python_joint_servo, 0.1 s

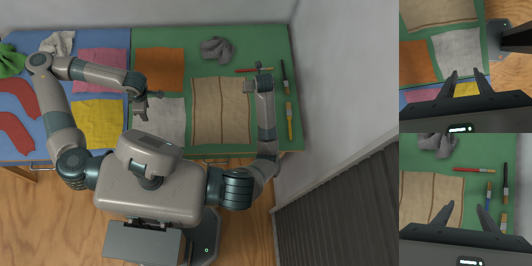R joints 24 21 -7 112 25 -111 10, 618 -315 921, 34 3 -94, 11 -99 0, 70. L joints 80 38 -88 137 81 -92 16, 410 137 1013, 0 0 -100, -99 -13 0, 50. Torso joints 806. Base. Camera -131 -153 2357, 34 4 -94, 13 -99 1
right.servo_j([0.415, 0.375, -0.117, 1.951, 0.444, -1.936, 0.166])
right.gripper.move(0.070)
left.servo_j([1.400, 0.660, -1.541, 2.386, 1.420, -1.613, 0.284])
left.gripper.move(0.050)
torso.move(0.806)
base.move(0.000, 0.000, 0.000)

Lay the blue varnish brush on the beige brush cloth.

right.servo_j([0.405, 0.456, -0.102, 1.872, 0.514, -1.843, 0.135])
right.gripper.move(0.051)
left.servo_j([1.401, 0.658, -1.541, 2.385, 1.420, -1.614, 0.286])
